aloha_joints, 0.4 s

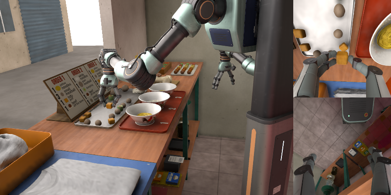R joints -2 -4 117 -4 -114 -92, 389 -223 917, 0 0 -100, 0 100 0, 126, tips 0 -75 146, 12 74 147, -12 74 147. L joints 7 45 94 38 -105 45, 420 500 946, -10 12 -99, -72 -69 -1, 26, tips 0 22 145, 12 -21 146, -12 -21 146. Torso joints 821. Base. Camera -708 861 1380, 84 -42 -33, -47 -88 -5
[0.119, 0.778, 1.634, 0.659, -1.841, 0.787, 0.21, 0.000, 0.022, 0.145, 0.012, -0.021, 0.146, -0.012, -0.021, 0.146, -0.039, -0.069, 2.035, -0.075, -1.995, -1.604, 1.00, 0.000, -0.075, 0.146, 0.012, 0.074, 0.147, -0.012, 0.074, 0.147, 0.821, 0.000, 0.000, 0.000]

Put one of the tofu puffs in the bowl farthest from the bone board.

[-0.096, 0.864, 1.976, 0.861, -1.898, 1.467, 0.09, 0.000, 0.019, 0.144, 0.012, -0.018, 0.145, -0.012, -0.018, 0.146, -0.039, -0.069, 2.035, -0.075, -1.995, -1.605, 1.00, 0.000, -0.075, 0.146, 0.012, 0.074, 0.147, -0.012, 0.074, 0.147, 0.821, 0.000, 0.000, 0.000]
